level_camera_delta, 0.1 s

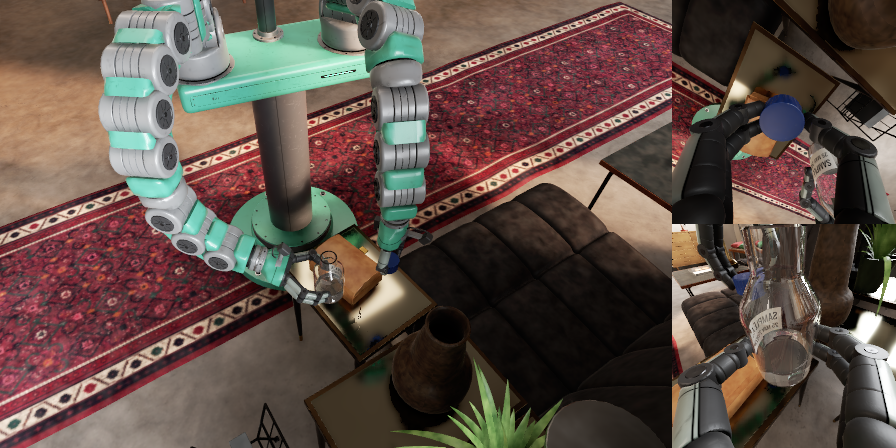R -24 885 597, 94 31 -16, -17 0 -98, 61, tips 0 -41 145, 12 37 147, -12 38 147. L 121 857 633, 0 100 1, -42 1 -91, 37, tips 0 27 145, 12 -28 146, -12 -28 146. Camera 1511, 0 75 66, 100 0 0

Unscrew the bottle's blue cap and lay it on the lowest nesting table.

R500499500500500500485t500529493i500477495m500475495 L505555501499504500485t500473489i500522493m500524492
